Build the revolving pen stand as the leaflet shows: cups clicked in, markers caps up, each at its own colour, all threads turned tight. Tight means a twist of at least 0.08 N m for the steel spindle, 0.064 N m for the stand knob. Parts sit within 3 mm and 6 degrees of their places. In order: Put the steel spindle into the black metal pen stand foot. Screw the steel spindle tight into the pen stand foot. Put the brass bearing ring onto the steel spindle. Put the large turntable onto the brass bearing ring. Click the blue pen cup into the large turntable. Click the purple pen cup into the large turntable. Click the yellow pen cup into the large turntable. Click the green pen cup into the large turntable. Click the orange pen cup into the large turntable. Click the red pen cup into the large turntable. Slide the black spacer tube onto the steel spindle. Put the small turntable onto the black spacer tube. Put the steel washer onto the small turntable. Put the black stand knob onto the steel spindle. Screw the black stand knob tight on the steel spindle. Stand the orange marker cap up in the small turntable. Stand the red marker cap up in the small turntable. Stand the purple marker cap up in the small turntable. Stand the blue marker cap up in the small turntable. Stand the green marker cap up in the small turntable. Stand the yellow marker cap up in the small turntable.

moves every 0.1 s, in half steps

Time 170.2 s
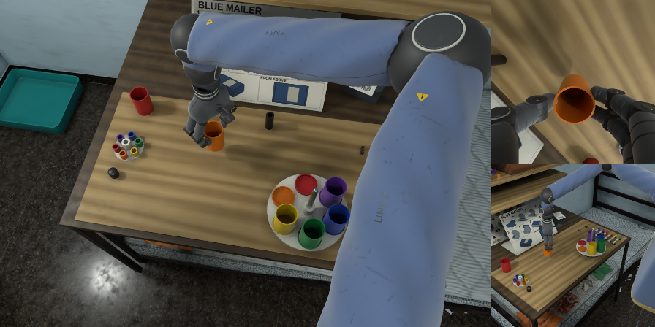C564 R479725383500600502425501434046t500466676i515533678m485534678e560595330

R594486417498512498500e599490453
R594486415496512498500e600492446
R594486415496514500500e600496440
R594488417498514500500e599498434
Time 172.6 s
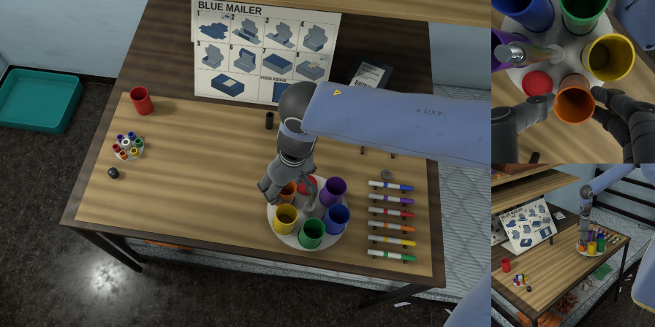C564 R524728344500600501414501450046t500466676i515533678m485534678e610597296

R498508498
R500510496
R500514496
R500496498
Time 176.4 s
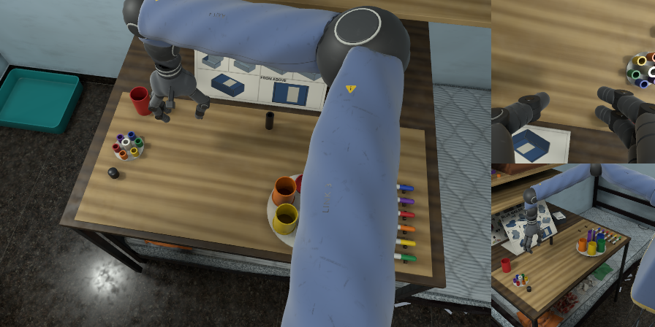C564 R452721398500600499400500507067t500455677i515544678m485544678e538599337

R403498569502524500500e375528523
R403498569504522500500e371530518
R407496569504522500500e366526510
R412496563502522500500e364514500
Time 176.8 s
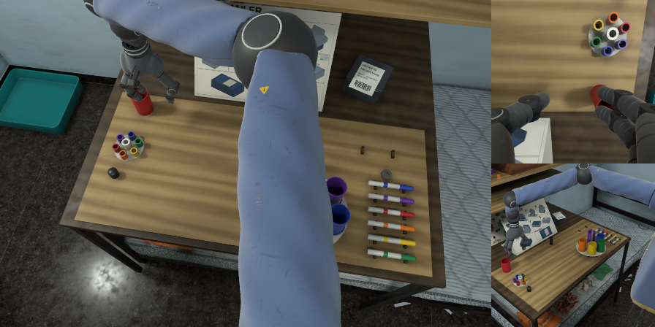C564 R431721414500600499403500524067t500455677i515544678m485544678e510604341

R424496556504518500500e367508494
R437494547504514500500
R453496536504510500500
R470498522
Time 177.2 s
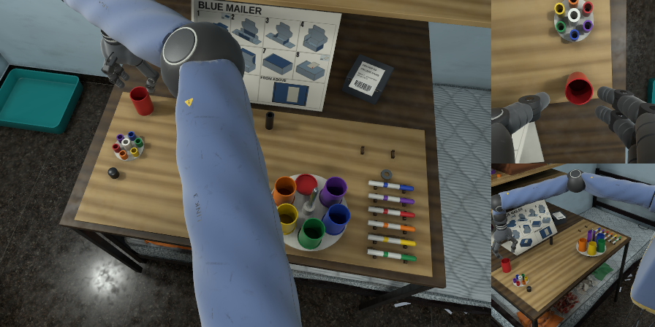C564 R418721423500600499406500534067t500455677i515544678m485544678e484607339

R487496509
R498498500502500500500
hold
hold
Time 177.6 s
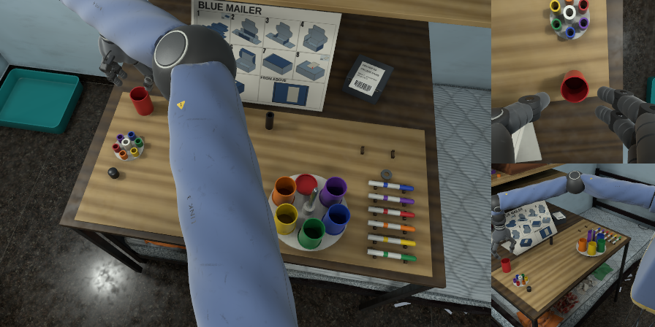C564 R417721424500600500406500534067t500455677i515544678m485544678e481608338

hold
R498522498
R498546498
R498558496
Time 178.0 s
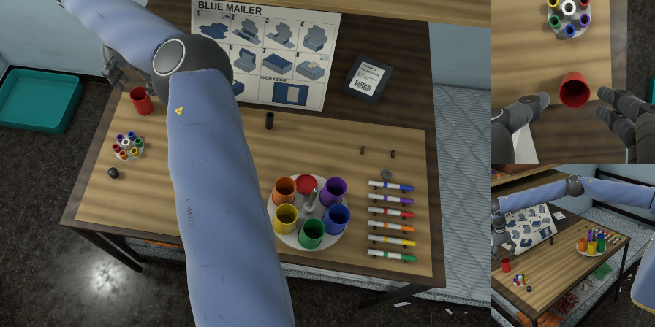C564 R417728424500600500406500534067t500455677i515544678m485544678e480612338

R500552498
R500544496
R500530496
R500516496
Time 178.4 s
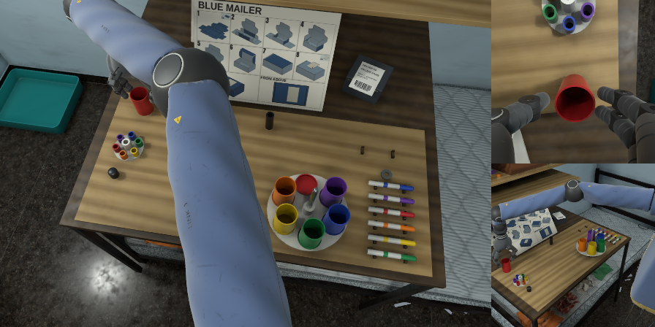C564 R417737424500600500406500534067t500455677i515544678m485544678e478619338

hold
hold
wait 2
Rt500504500i500496500m500495500
Rt500505500i500495500
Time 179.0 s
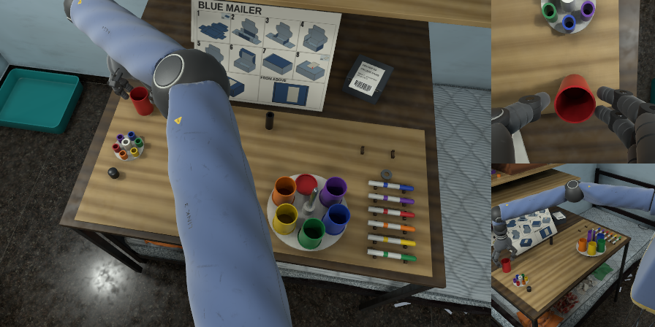C564 R417737424500600500406500534064t500456677i515543678m485542678e479619338

Rt500505500i500495500m500495500
Rt500505500i500495500m500494500
Rt500505500i500495500m500494500
Rt500505500i500495500m500494500
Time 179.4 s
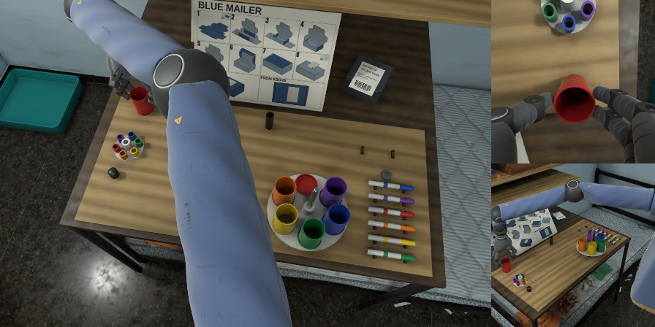C564 R417737424500600500406500534052t500462677i515537678m485536679e479619338

Rt500505500i500495500m500494500
Rt500501500i500494500m500499500
Rt500503499i500497499m500497499
Rt500511497i500493498m500491497
Rt500518495i500489497m500487496
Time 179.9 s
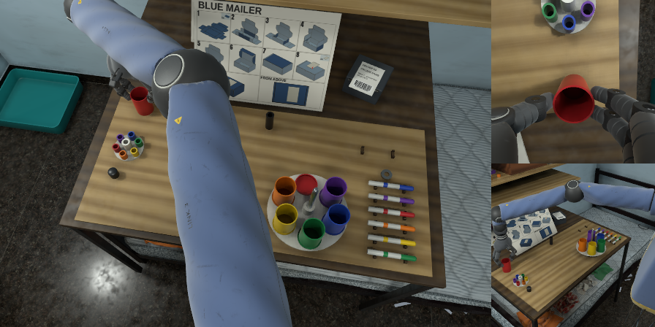C564 R417737424500600500406500534047t500464676i515533678m485533678e479619338

Rt500519495i500487497m500486497
Rt500519495m500486497
Ri500487497
R500496496
hold
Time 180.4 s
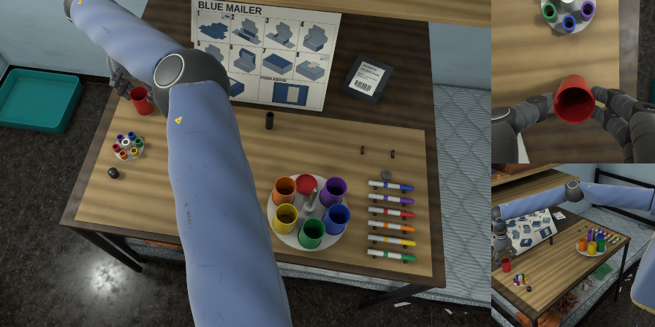C564 R417737424500600500406500534046t500465676i515534678m485534678e479619338

R500492496
R502472496
R505446492500502500500
R525422480500508500500e545446507
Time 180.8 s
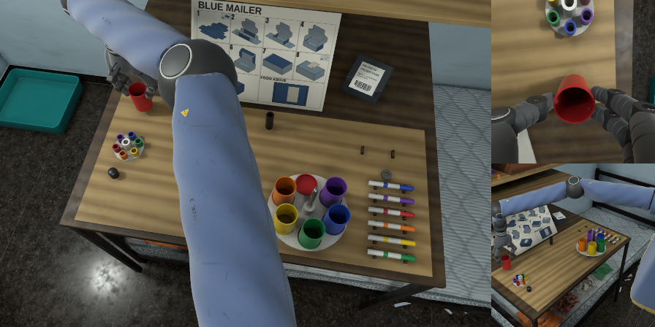C564 R418729423500600500406500535046t500465676i515534678m485534678e482615339

R548410468500512500500e583436510
R569408461500516500500e603418504
R583414450498518500500e608418498
R584414448496518500500e603414488
